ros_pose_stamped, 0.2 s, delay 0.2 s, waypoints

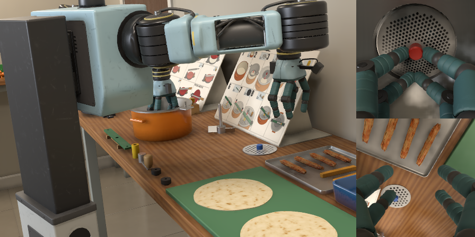R 455 -238 153, 0 0 -100, -99 -16 0, 53, tips 19 -35 131, 19 35 131, -19 35 131, -19 -36 131. L 424 270 57, 0 0 -100, 99 -12 0, 13, tips 19 14 131, 19 -14 130, -19 -7 131, -19 4 131. Base. Camera -544 -1079 490, 58 77 -25, 78 -62 -8
right_pose: {position: {x: 0.4546, y: -0.2383, z: 0.1528}, orientation: {x: -0.763, y: 0.647, z: 0.000, w: 0.000}}
right_gripper: {position: 0.0529}
right_thumb: {thumb_x: 0.0186, thumb_y: -0.0346, thumb_z: 0.1312}
right_index: {index_x: 0.0186, index_y: 0.0346, index_z: 0.1308}
right_middle: {middle_x: -0.0186, middle_y: 0.0348, middle_z: 0.1309}
right_ring: {ring_x: -0.0186, ring_y: -0.0355, ring_z: 0.1313}
left_pose: {position: {x: 0.4241, y: 0.2698, z: 0.0575}, orientation: {x: -0.747, y: -0.665, z: 0.001, w: 0.001}}
left_gripper: {position: 0.0126}
left_thumb: {thumb_x: 0.0186, thumb_y: 0.0144, thumb_z: 0.1305}
left_index: {index_x: 0.0186, index_y: -0.0143, index_z: 0.1305}
left_middle: {middle_x: -0.0186, middle_y: -0.0066, middle_z: 0.1305}
left_ring: {ring_x: -0.0186, ring_y: 0.0045, ring_z: 0.1306}
base: {forward: 0.0000, left: 0.0000, turn_left: 0.000}

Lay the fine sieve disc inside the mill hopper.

right_pose: {position: {x: 0.4544, y: -0.2386, z: 0.1532}, orientation: {x: -0.759, y: 0.651, z: -0.001, w: -0.001}}
right_gripper: {position: 0.0534}
right_thumb: {thumb_x: 0.0186, thumb_y: -0.0348, thumb_z: 0.1312}
right_index: {index_x: 0.0186, index_y: 0.0349, index_z: 0.1308}
right_middle: {middle_x: -0.0186, middle_y: 0.0348, middle_z: 0.1308}
right_ring: {ring_x: -0.0186, ring_y: -0.0356, ring_z: 0.1313}
left_pose: {position: {x: 0.4240, y: 0.2705, z: 0.0562}, orientation: {x: -0.744, y: -0.668, z: -0.001, w: 0.000}}
left_gripper: {position: 0.0205}
left_thumb: {thumb_x: 0.0185, thumb_y: 0.0193, thumb_z: 0.1311}
left_index: {index_x: 0.0186, index_y: -0.0190, index_z: 0.1308}
left_middle: {middle_x: -0.0186, middle_y: -0.0115, middle_z: 0.1309}
left_ring: {ring_x: -0.0186, ring_y: 0.0093, ring_z: 0.1312}
base: {forward: -0.0001, left: 0.0002, turn_left: 0.000}
